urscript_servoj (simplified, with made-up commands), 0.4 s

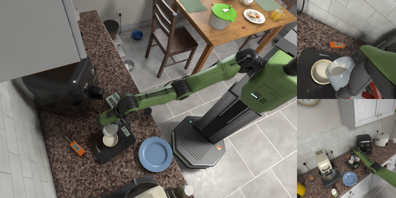R joints 62 23 43 -76 19, 706 -430 121, -7 4 -100, 81 -59 -8, 72, tips 15 4 125, 21 95 127, 4 87 126, -13 90 122. Torso joints 767. Camera 870 -135 1004, -42 -27 -87, -71 70 12
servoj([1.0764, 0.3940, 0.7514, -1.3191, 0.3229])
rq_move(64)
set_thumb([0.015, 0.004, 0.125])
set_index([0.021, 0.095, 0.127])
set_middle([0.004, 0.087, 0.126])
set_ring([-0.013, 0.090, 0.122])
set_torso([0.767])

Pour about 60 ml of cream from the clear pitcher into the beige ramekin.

servoj([1.0728, 0.3947, 0.7632, -1.3287, 0.3213])
rq_move(103)
set_thumb([0.017, 0.045, 0.118])
set_index([0.020, 0.082, 0.128])
set_middle([0.004, 0.073, 0.124])
